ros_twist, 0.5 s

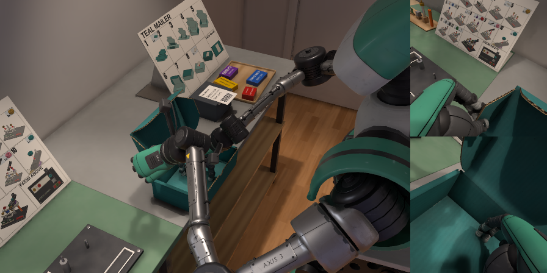R 516 -23 757, 1 0 -100, 100 9 1, 67, tips 13 4 124, 23 87 125, 6 85 125, -10 41 65, -21 39 58. L 588 109 894, 43 -54 -73, -62 -76 20, 0, tips 16 -37 124, 25 -52 126, 7 -49 124, -10 -43 56, -22 -42 51. Base. Camera 84 734 1635, 36 -68 -64, -89 -46 -1

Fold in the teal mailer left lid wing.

right_twist: {linear: {x: 0.000, y: 0.000, z: 0.000}, angular: {x: 0.00, y: 0.00, z: 0.00}}
right_gripper: {position: 0.066}
right_thumb: {thumb_x: 0.000, thumb_y: 0.000, thumb_z: 0.000}
right_index: {index_x: 0.000, index_y: 0.000, index_z: 0.000}
right_middle: {middle_x: 0.000, middle_y: 0.000, middle_z: 0.000}
right_ring: {ring_x: 0.000, ring_y: 0.000, ring_z: 0.000}
right_little: {little_x: 0.000, little_y: 0.000, little_z: 0.000}
left_twist: {linear: {x: -0.060, y: -0.042, z: 0.010}, angular: {x: -0.10, y: -0.15, z: -0.31}}
left_gripper: {position: 0.001}
left_thumb: {thumb_x: -0.004, thumb_y: 0.044, thumb_z: 0.013}
left_index: {index_x: 0.006, index_y: -0.031, index_z: 0.010}
left_middle: {middle_x: 0.003, middle_y: -0.019, middle_z: 0.007}
left_ring: {ring_x: 0.000, ring_y: 0.003, ring_z: 0.000}
left_little: {little_x: 0.000, little_y: 0.000, little_z: 0.000}
cmd_vel: {linear: {x: 0.000, y: 0.000}, angular: {z: 0.000}}
